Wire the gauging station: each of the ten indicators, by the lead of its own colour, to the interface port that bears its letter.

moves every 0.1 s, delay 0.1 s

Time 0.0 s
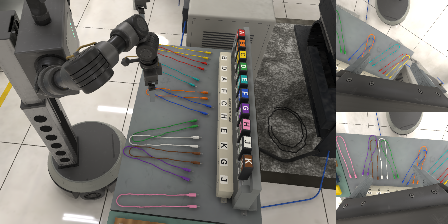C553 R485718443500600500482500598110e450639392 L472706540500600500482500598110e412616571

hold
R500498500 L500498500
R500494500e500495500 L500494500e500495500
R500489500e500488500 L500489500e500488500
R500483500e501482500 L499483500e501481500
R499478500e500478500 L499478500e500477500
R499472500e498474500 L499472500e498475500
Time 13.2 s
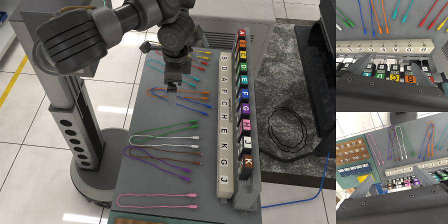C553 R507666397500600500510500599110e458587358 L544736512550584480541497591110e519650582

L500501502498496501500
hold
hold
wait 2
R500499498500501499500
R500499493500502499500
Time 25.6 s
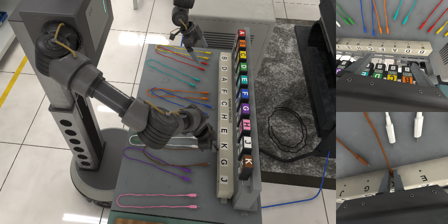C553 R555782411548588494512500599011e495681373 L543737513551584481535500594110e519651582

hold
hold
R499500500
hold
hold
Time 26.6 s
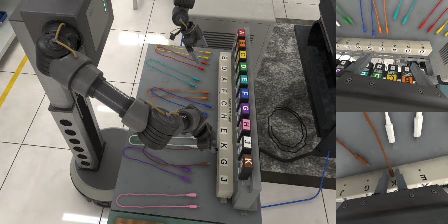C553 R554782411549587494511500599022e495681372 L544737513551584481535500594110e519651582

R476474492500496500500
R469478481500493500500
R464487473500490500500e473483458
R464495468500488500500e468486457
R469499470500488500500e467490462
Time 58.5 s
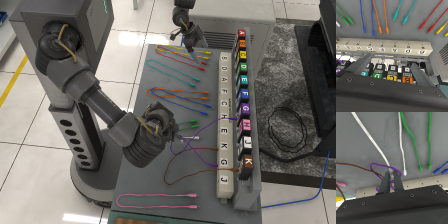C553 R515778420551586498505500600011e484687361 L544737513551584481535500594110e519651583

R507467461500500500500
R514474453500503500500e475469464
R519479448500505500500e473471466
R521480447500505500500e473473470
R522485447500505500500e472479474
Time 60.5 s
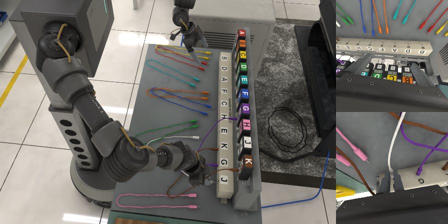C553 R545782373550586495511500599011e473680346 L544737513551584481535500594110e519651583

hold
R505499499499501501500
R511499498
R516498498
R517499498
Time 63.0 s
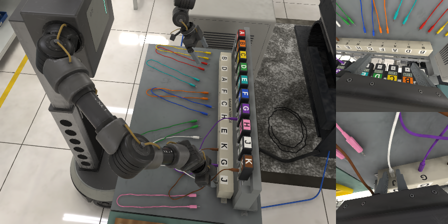C553 R550782372550587494512501599022e477680349 L544737513551584481535500594110e519651582

R490482501
R483469502
R476459502
R473452503e481469477
R472452506
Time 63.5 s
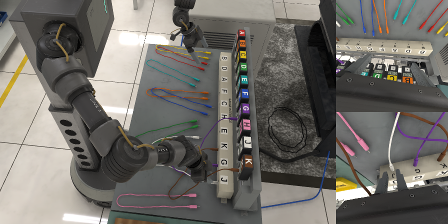C553 R544772373550587494512500599022e472673343 L544737513551584481535500594110e519651582

R473462519499499500500
R476475534499498500500
R481493548500496501500
R486506556500496501500e528511521
R488514560500495501500e535515530
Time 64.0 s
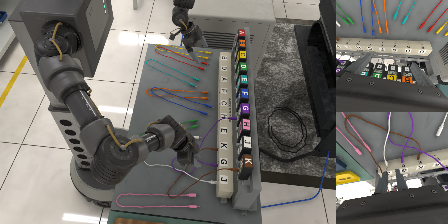C553 R533756382550586494510501599022e469666339 L543737513551584481535500594110e519651582

R489516562500495500500e536519536
R489516562500496500500e537520540
R488516560500496500500e535521544
R489514558500496500500e532521546
R490513554500496500500e528519545
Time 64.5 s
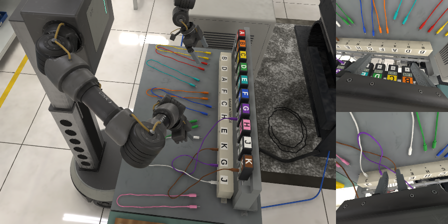C553 R527763413550587498502501600022e486674356 L544737513551584481535500594110e519651582

R493510543500497500500
R494507528500498500500
R497504514
R498502506500499500500
hold
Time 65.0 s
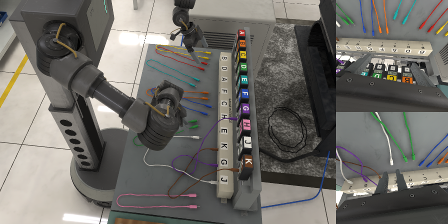C553 R524768431550586500498501600022e495681372 L544737513551584481535500594110e519651582

hold
hold
R504507500501502500500
R509515500501504500500
R514527499501507500500e498514508
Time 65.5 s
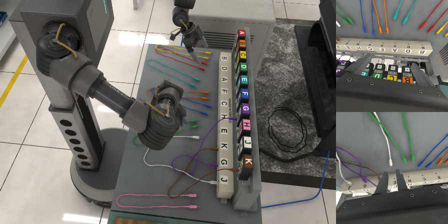C553 R524769432550586500497501600022e495682373 L544737513551584481535500594110e519651582

R519534499500508500500
R520537499500507500500
R519533499501505500500
R514527499501503500500
R511519498e501506508
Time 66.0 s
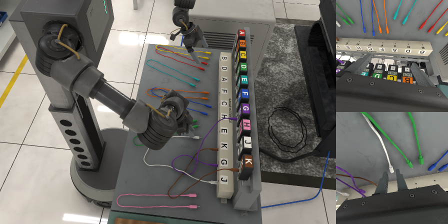C553 R531782431550587496508500600022e494690377 L544737513551584481535500594110e519651582

R506511499
hold
hold
R499499501500500500478
hold
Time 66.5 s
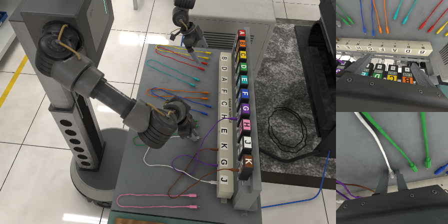C553 R535789431550587495510500600022e494692380 L544737513551584481535500594110e519651582

R500500500
hold
hold
hold
R496493500500499500500
R490484501500498500500
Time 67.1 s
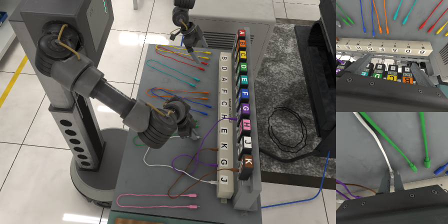C553 R535789431550587495510500600011e494692380 L544737513551584481535500594110e519651582

R483470502500496500500
R478461502500495500500e501482486
R475455502500494500500e504477488
R476454499499494500500e505477490
R486456487499496500500e502473483
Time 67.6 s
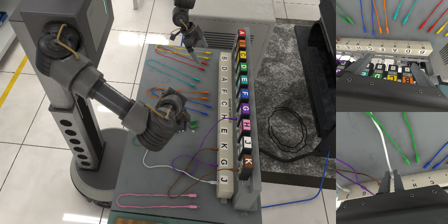C553 R527775432550587499503499600011e494685374 L544737513551584481535500594110e519651582

R498459472e495469473
R510467459500502500500e487468463
R517473452500504500500
R522476449500504500500
R523477449500504500500
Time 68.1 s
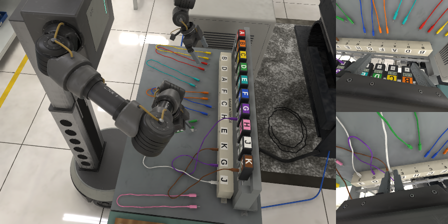C553 R527757419550586499502500600011e490672361 L544737513551584481535500594110e519651583

R526478451500504500500
R529481454500504500500
R537487463500503500500e491485489
R544495474500502500500
R550501484
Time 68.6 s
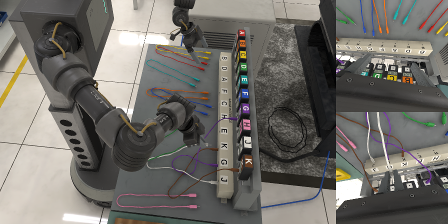C553 R540748396550587496508500600011e480663347 L544737513551584481535500594110e519651583

R549504491
R538504496
R525502498
R512501499 L499499500
R506500500
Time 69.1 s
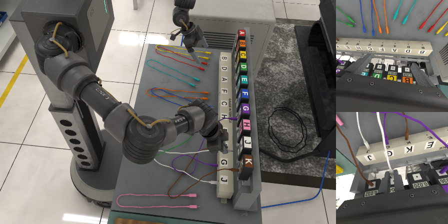C553 R560749391550587496509500600011e486664353 L544737513551584481535500594110e519651582

hold
hold
hold
R502499499500501500500
R504499498499502500500
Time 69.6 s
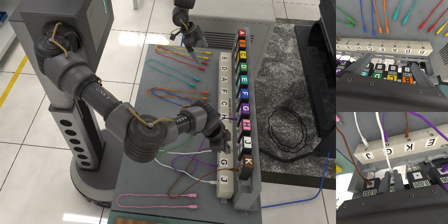C553 R561749391550587496509500600011e486664353 L544737513551584481535500594110e519651582

R509498497e506497506
R513499498e507496507
R515499498
R516499499500500499500
R517498498
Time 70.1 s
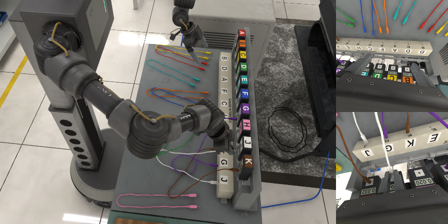C553 R565749390549587494510501599011e489663356 L544737513551584481535500594110e519651582

R519498498
R517499498
hold
hold
R515499499 L504502500
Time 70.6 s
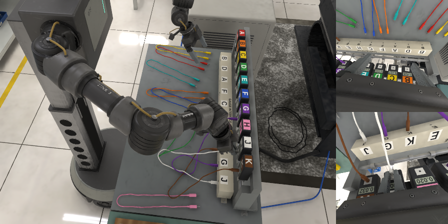C553 R567749390548588495510501600011e491663358 L543737513551584481535500594110e519651582

hold
R514499498 L504502499
R512499498
R508499499
R505499499
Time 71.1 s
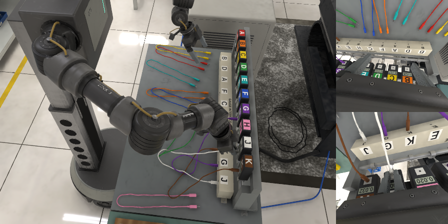C553 R567749390547588494510501600011e491663359 L543737513551584481535500594110e519651582

R502499500
R500499500500500498511
hold
hold
hold
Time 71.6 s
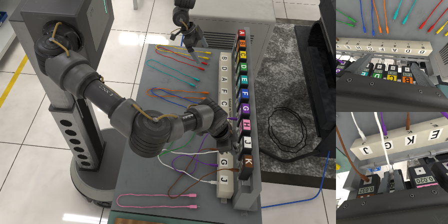C553 R567748390549587494510501599019e490663357 L544737513551584481535500594110e519651583

R499500500
hold
R500500500
R500500501
hold
hold
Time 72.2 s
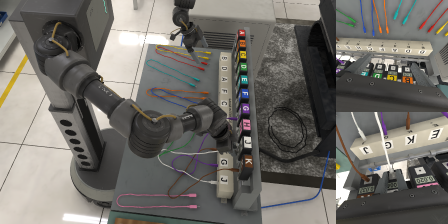C553 R567748390550587494510501599022e489664357 L544737513551584481535500594110e519651582

hold
R494492500 L499507503500498500460
R486486501 L498515507500495501460
R471485503e487490483 L496527513501491502460
R457492506500499500500e483492480 L495535516501489502460
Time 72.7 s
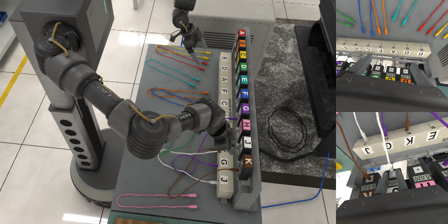C553 R564745390550587494510501599022e488662355 L544741515551584483531500595098e519653583

R452501513500494500500e482497481 L494539518501487502460
R457507520500488500500 L494538517501487502460
R470511525500483500500 L496531514501490502460
R482512526500481500500 L498522510500493502500
R489511527501479500500 L499512506
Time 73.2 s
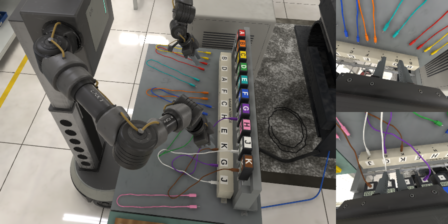C553 R545747398551586502494501600022e481662348 L541757522550586494513499599026e518665581

R491510528501478500500
R491510527500478500500
R491510527500479500500
R491510526500479500500e505504506
R492510527500479500500
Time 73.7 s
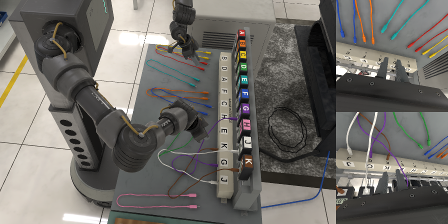C553 R541752411546586520460501592022e480666348 L541759523549587494511500599022e517667582

R492510527500479500500
R491510527500479500500
R490510526500478500500
R490510527501478500500
R490510526501479501500
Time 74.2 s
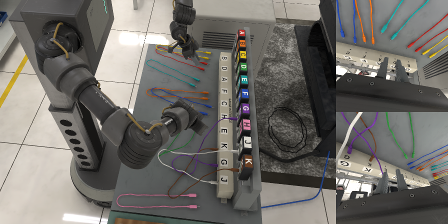C553 R537757424537586534430501572022e483669351 L541759523549587494511500599022e517667582

R491510525500480501500
R493508521500483500500
R494506515500487500500
R496503509500492500500
R497502505500496500500
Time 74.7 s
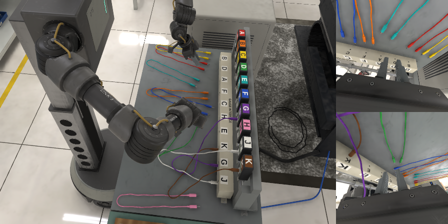C553 R533761434525587543413500550022e487671356 L541759523549587494511500599022e517667581

hold
hold
hold
R502507505500499500500e505500506
R503515509e507507511
R506526514
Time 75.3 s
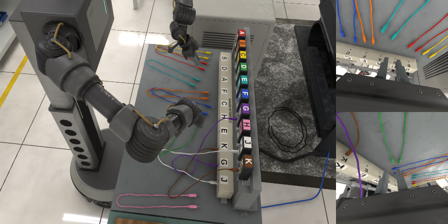C553 R533762435524587544412500547022e488672358 L541759523549587494511500599022e517667582

R508533517
R509538520
R509539521
R508537519
R507533517500499500500e506521528
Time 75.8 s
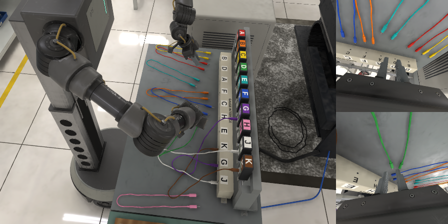C553 R536777443523587544412500547022e492683369 L541759523549587494511500599022e517667582

R506526514
R505518510
R502511505
hold
hold
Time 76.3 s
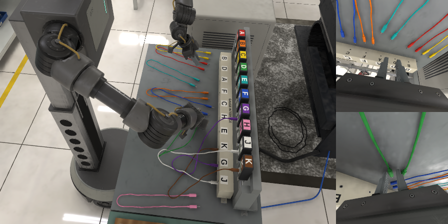C553 R539789449523587544411500546022e494690379 L541759523549587494511500599022e517667581

R500499500500501500478
hold
hold
hold
hold
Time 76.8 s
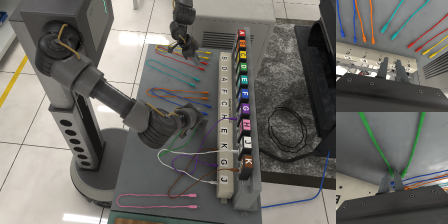C553 R539789450523587544411500546011e494691379 L541759523549587494511500599022e517667582

hold
R498492495
R495482490
R492469483
R488461478500500500500
R484458470500502500500e488468460
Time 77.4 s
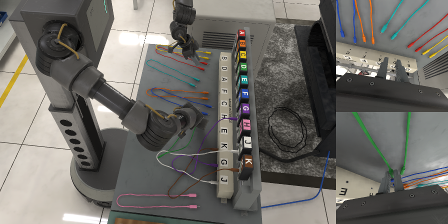C553 R538783446523587544412500547011e493687373 L541759523549587494511500599022e517667582

R480459464500504500500
R478462459500505500500
R477465456500506500500
R476467454500507500500
R476471453500507501500e463475460
